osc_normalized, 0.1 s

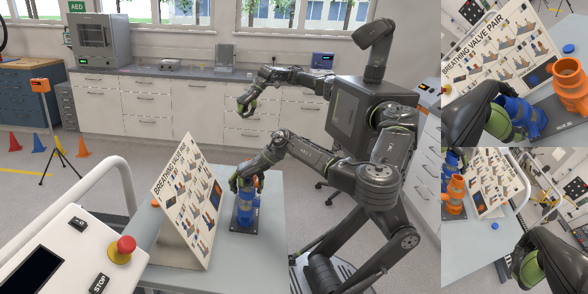R 422 -257 249, 1 -1 -100, 90 43 1, 0, tips 18 42 103, 19 52 106, 7 44 62, -10 43 56, -22 42 51. L 478 169 146, -1 0 -100, -99 15 1, 64, tips 15 -7 124, 24 -87 125, 7 -87 125, -10 -41 66, -22 -39 60. Base. Camera 648 983 692, -8 -90 -43, -100 8 3

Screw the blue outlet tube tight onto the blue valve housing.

[0.000, 0.000, 0.000, 0.000, 0.000, 0.000, 0.99, -0.006, -0.029, 0.018, -0.006, 0.025, 0.018, 0.000, 0.000, 0.000, 0.000, 0.003, -0.007, 0.000, 0.000, 0.000, -0.002, 0.000, 0.002, 0.002, -0.004, 0.328, -0.30, 0.000, -0.012, 0.000, 0.000, 0.007, 0.000, 0.000, 0.006, 0.000, 0.000, 0.000, 0.000, 0.000, 0.000, 0.000, 0.000, 0.000, 0.000]
